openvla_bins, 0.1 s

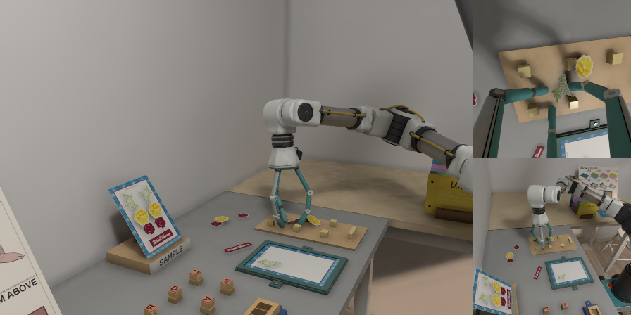R 139 172 1133, 7 99 10, 40 6 -92, 39, tips 0 -14 198, 26 20 201, -27 16 200. Base. Camera 464, -1 -97 -24

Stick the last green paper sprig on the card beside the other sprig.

128 128 128 128 128 128 59 128 128 128 127 125 128 128 128 128 128 128 128
